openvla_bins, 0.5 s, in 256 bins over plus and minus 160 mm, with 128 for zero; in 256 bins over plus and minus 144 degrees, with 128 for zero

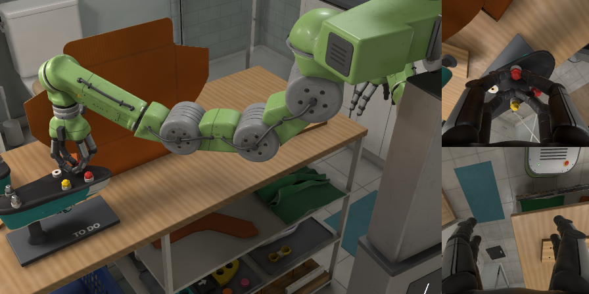R 509 -143 1678, -1 81 59, -88 27 -38, 126, tips 18 -74 147, 18 74 147, -18 74 147, -18 -74 147. L -368 47 1279, -2 84 54, 98 12 -16, 13, tips 19 15 147, 18 -14 146, -18 -6 144, -18 6 143. Base. Camera 982, 1 -81 -59

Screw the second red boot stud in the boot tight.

128 128 128 128 128 128 255 128 128 128 128 128 128 128 128 128 128 128 128 119 122 136 127 171 159 0 127 127 128 128 128 128 128 128 128 128 128 128 128 128 128
